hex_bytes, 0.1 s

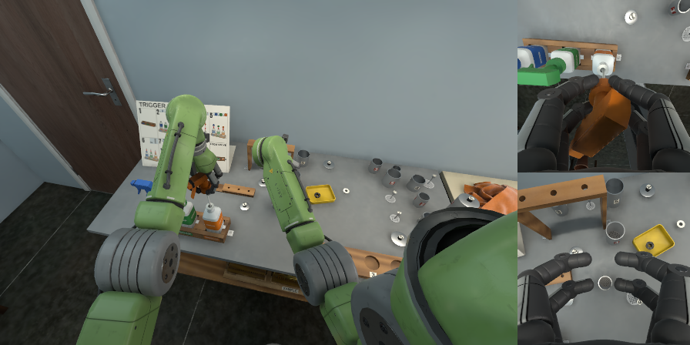R 83 628 585, 21 82 53, 93 0 -37, 25, tips 18 -21 131, 18 20 131, -18 21 131, -18 -21 131. L -161 553 444, 0 100 0, 99 0 -17, 11, tips 18 13 146, 18 -14 146, -18 -14 145, -18 14 146. Base. Head -22 48. Camera 828, 0 74 67, 100 0 0

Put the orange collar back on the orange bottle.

800800800800800800CDA8008008008008008008008008008008008007FB7F68DF7FC80072EFFF800800800800800800800800800800800800800800800800800
